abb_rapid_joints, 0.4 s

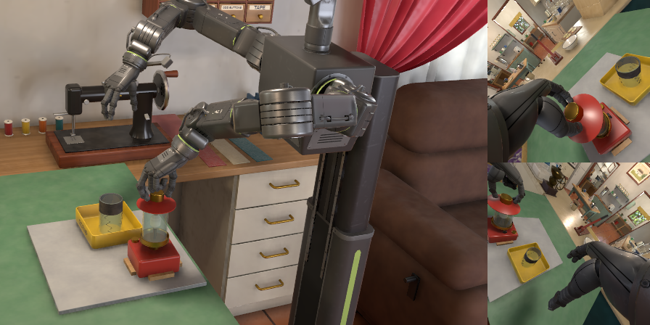R joints 115 67 -112 125 80 -53 32, 474 -201 1149, 0 0 -100, 87 50 0, 78, tips 13 -6 105, 20 85 105, 5 84 105, -8 34 55, -18 32 50. L joints 110 36 -121 127 51 -66 101, 465 90 1063, -1 0 -100, -100 5 1, 37, tips 13 -14 104, 20 -64 105, 5 -64 105, -9 -34 55, -18 -33 50. Torso joints 829. Base. Camera 906 1367 1793, -41 -81 -42, -91 40 11
T_ROB_R: MoveAbsJ [115.3,67.4,-111.5,124.8,80.0,-53.4,32.5], vmax, fine, tool0;
T_ROB_R: g_MoveTo 78.0;
T_ROB_R: Set_thumb [12.5,-6.1,104.6];
T_ROB_R: Set_index [20.3,84.5,105.3];
T_ROB_R: Set_middle [5.4,84.3,105.1];
T_ROB_R: Set_ring [-8.3,33.9,55.3];
T_ROB_R: Set_little [-18.1,32.3,49.9];
T_ROB_L: MoveAbsJ [109.6,35.9,-121.4,127.1,51.0,-66.3,100.7], vmax, fine, tool0;
T_ROB_L: g_MoveTo 37.2;
T_ROB_L: Set_thumb [12.6,-14.3,104.3];
T_ROB_L: Set_index [19.6,-63.9,105.0];
T_ROB_L: Set_middle [5.1,-64.3,105.1];
T_ROB_L: Set_ring [-8.7,-34.3,55.2];
T_ROB_L: Set_little [-18.4,-33.2,50.1];
Set_torso [829.0];
Set_base [0.0,0.0,0.0];

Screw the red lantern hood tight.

T_ROB_R: MoveAbsJ [115.3,67.4,-111.5,124.9,80.0,-53.4,32.5], vmax, fine, tool0;
T_ROB_R: Set_thumb [12.7,-5.6,104.5];
T_ROB_R: Set_middle [5.4,84.5,105.0];
T_ROB_R: Set_ring [-8.4,33.8,54.8];
T_ROB_R: Set_little [-17.8,32.4,49.4];
T_ROB_L: MoveAbsJ [118.7,11.3,-129.9,113.6,83.1,-80.1,147.3], vmax, fine, tool0;
T_ROB_L: g_MoveTo 36.9;
T_ROB_L: Set_thumb [12.7,-13.9,104.3];
T_ROB_L: Set_index [19.6,-63.7,105.0];
T_ROB_L: Set_middle [5.1,-63.7,105.0];
T_ROB_L: Set_little [-18.2,-33.2,50.2];
Set_base [0.2,0.0,0.0];
